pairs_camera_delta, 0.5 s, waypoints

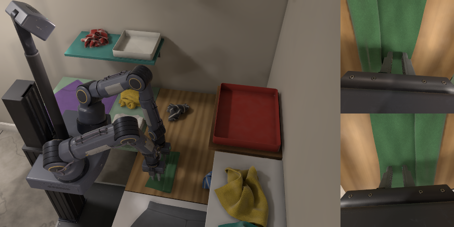R -73 335 1648, 9 72 68, 97 8 -22, 22. L -46 249 1735, 9 72 69, -97 -9 22, 20. Base. Camera 2154, -2 -71 -70

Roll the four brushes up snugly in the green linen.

R: position x=+6 y=+2 z=+0 rotation rx=+0.1 ry=-0.5 rz=+0.5 grip=+15 | L: position x=+6 y=+2 z=+0 rotation rx=+0.1 ry=-0.6 rz=+0.6 grip=+16 | base forward=+0 left=+0 turn_left=+0.0
